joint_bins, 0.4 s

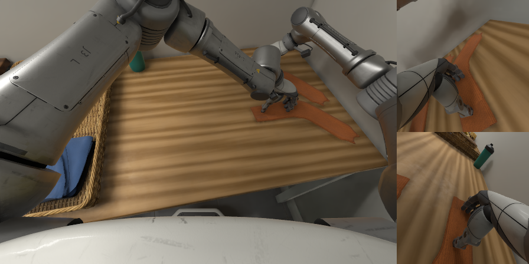R joints 59 47 -47 67 101 -73 -58, 742 -276 802, 0 0 -100, 19 98 0, 79, tips 11 3 134, 25 99 135, 6 99 135, -11 99 131. L joints 103 4 -109 82 85 -18 29, 546 -300 802, 0 0 -100, -18 98 0, 79, tips 11 -3 134, 25 -99 136, 7 -98 135, -12 -99 131. Torso joints 632. Base. Head 0 58. Camera 125 -3 1316, 52 0 -85, 0 -100 0

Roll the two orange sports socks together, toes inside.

127 128 128 128 128 128 128 194 128 128 128 128 128 128 128 128 128 128 128 128 127 128 127 128 126 129 129 195 128 128 128 128 128 128 128 128 128 128 128 128 128 128 128 128 128 128
